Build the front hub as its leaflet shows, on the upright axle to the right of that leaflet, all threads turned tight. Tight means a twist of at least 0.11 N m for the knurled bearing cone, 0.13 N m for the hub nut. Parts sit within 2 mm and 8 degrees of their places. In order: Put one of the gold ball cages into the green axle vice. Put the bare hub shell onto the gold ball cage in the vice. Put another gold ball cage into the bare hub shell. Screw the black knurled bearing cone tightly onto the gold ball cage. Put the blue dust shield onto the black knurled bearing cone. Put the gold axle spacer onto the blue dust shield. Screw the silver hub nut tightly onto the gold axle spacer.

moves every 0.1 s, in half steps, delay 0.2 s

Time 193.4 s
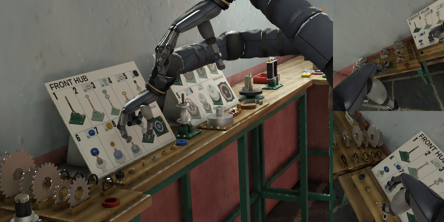C513 R472606621500600500400500506037t515521624i524573626m506573625r490540566l478539559e546554680 L512544533500600500599500488096t515512623i521394624m504394625r487393622l472396602e577542479

R471532431500494502500
R481528455
R491516480
hold
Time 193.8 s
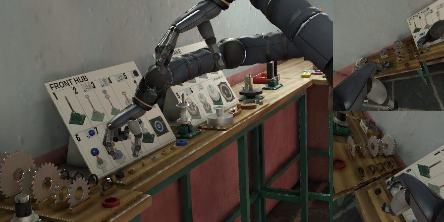C513 R465612604501600501400501500037t515521624i524573626m506573625r490540566l478539559e545557661 L512544533500600500599500488096t515512623i521394624m504394625r487393622l472396602e577542479

hold
hold
R490516502
R484532502
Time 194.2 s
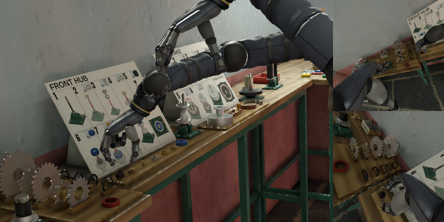C513 R464613602500600500400500500037t515521624i524573626m506573625r490540566l478539559e545557660 L512544533500600500599500488096t515512623i521394624m504394625r487393622l472396602e577542479

R488536501
R494530501
R498520500
R500514500
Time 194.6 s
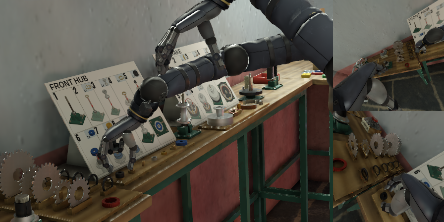C513 R462619602500600500400500500037t515521624i524573626m506573625r490540566l478539559e546561657 L512544533500600500599500488096t515512623i521394624m504394625r487393622l472396602e577542479

hold
hold
R500500500
hold
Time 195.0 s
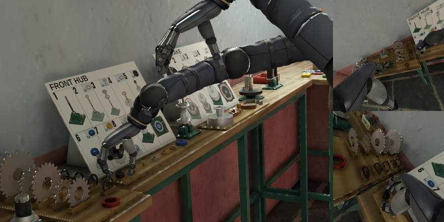C513 R462622602500600500400500500037t515521624i524573626m506573625r490540566l478539559e546562656 L512544533500600500599500488096t515512623i521394624m504394625r487393622l472396602e577542479

Rt500504500i500495500m500496500
Rt500505500i500494500m500495500
R502500500t500505500m500495500
Rt500504500i500494500m500495500
Rt500504500i500494500m500495500
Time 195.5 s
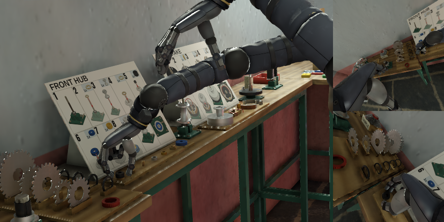C513 R462622602500600500400500500028t515525624i524568626m506569625r490540566l478539559e546562656 L512544533500600500599500488096t515512623i521394624m504394625r487393622l472396602e577542479

Rt500504500i500494500m500495500
Rt500504500i500494500m500495500
Rt500504500m500495500
Rt500501500i500498500m500499500
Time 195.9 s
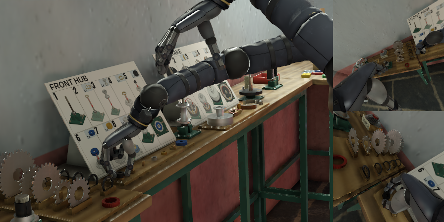C513 R462622602500600500400500501018t515529625i524561626m506563626r490540566l478539559e546562656 L512544533500600500599500488096t515512623i521394624m504394625r487393622l472396602e577542479

Rt500506498i499496498m500497498
Rt501511496i499494497m500495497r500500497l501500497
Rt501515496i498492497m500493497
Rt501514496r500500497
Rr500500497l501501498
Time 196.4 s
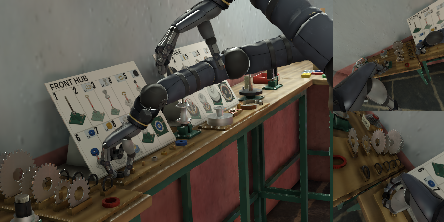C513 R462622602500600500400500501016t515530624i524560625m506562625r490540564l479539558e546562656 L512544533500600500599500488096t515512623i521394624m504394625r487393622l472396602e577542479

Rl501501498
Rr500500497l500500498
Rr500500497l500500498
R500496500
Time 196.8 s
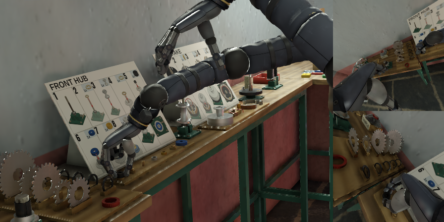C513 R462622602500600500400500500016t515531624i523561625m506562625r490540560l479540555e546562656 L512544533500600500599500488096t515512623i521394624m504394625r487393622l472396602e577542479

R500486500r500501498l500501498
R503472503
R509464519
R516462539r500501499l500501499
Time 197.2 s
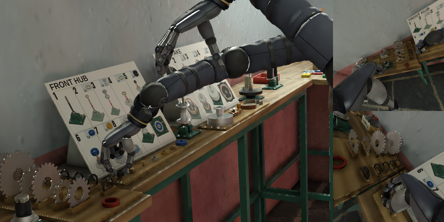C513 R462619602500600500400500500016t515531624i523560625m506562625r490540558l479541552e546560657 L512544533500600500599500488096t515512623i521394624m504394625r487393622l472396602e577542479

R526464564
R536468582500498500500
R541468593r499501499l500500499
R541470595500498498500
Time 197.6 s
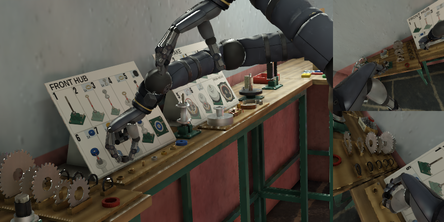C513 R467612614499600500400499500016t515531624i523560625m506562625r490541557l478542552e546556675 L512544533500600500599500488096t515512623i521394624m504394625r487393622l472396602e577542479

R541468593500498498500e531486606
R541468593e538492600
R541468593500498498500e543490595
R541468595e549480591
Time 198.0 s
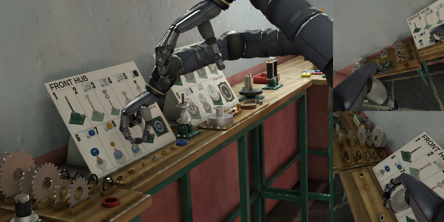C513 R476605634499600500400499499016t515531624i523560625m506562625r490542556l478542551e552553698 L512544533500600500599500488096t515512623i521394624m504394625r487393622l472396602e577542479

R541470595500498500500e553482586
R541468593500498500500e556484579
R540468591
R541470593501498498500
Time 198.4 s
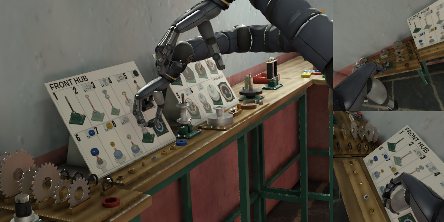C513 R484598654499600500400499498016t515531624i523560625m506562625r490542556l478542551e563549716 L512544533500600500599500488096t515512623i521394624m504394625r487393622l472396602e577542479

R541470593
R540468591500498498500
R540468591
R541468593500498500500
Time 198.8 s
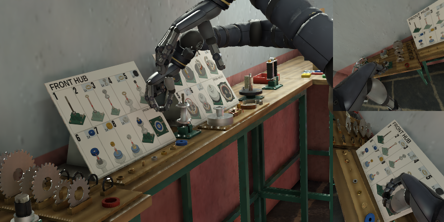C513 R493592674500600500400500496016t515531624i523560625m506562625r490542556l478542551e577547730 L512544533500600500599500488096t515512623i521394624m504394625r487393622l472396602e577542479

R541468593
R540470591500498500500
R538480592
R537492588
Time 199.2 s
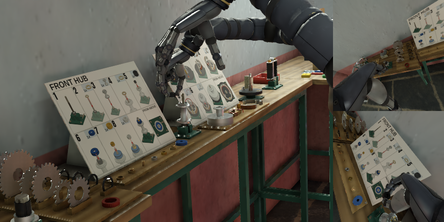C513 R502585694499600500400499495016t515531624i523560625m506562625r490542556l478542551e593546740 L512544533500600500599500488096t515512623i521394624m504394625r487393622l472396602e577542479

R531506569
R522514548
R510510524
hold
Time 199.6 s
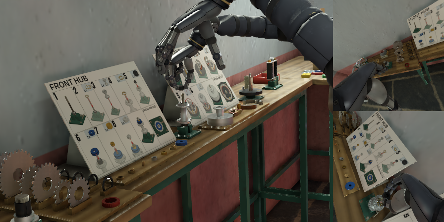C513 R508586709499600500400499495016t515531624i523560625m506562625r490542556l478542551e605547744 L512544533500600500599500488096t515512623i521394624m504394625r487393622l472396602e577542479

hold
hold
R500504500
R500508498
